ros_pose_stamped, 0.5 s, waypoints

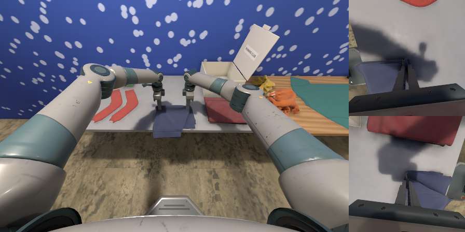R 769 -100 45, 0 0 -100, -100 0 0, 7. L 768 111 44, 0 0 -100, 100 0 0, 9. Base. Head 0 49. Camera 136 0 669, 66 0 -75, 0 -100 0
right_pose: {position: {x: 0.7688, y: -0.0999, z: 0.0449}, orientation: {x: 0.706, y: -0.708, z: 0.000, w: 0.001}}
right_gripper: {position: 0.0075}
left_pose: {position: {x: 0.7681, y: 0.1109, z: 0.0436}, orientation: {x: -0.708, y: -0.706, z: 0.000, w: 0.001}}
left_gripper: {position: 0.0086}
base: {forward: 0.0000, left: 0.0000, turn_left: 0.000}
head: {pan: 0.001, tilt: 0.849}

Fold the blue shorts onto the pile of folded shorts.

right_pose: {position: {x: 0.7680, y: -0.0986, z: 0.0581}, orientation: {x: 0.708, y: -0.706, z: 0.001, w: 0.001}}
right_gripper: {position: 0.0564}
left_pose: {position: {x: 0.7676, y: 0.1113, z: 0.0566}, orientation: {x: -0.704, y: -0.710, z: -0.001, w: 0.001}}
left_gripper: {position: 0.0568}
base: {forward: 0.0000, left: -0.0001, turn_left: 0.000}
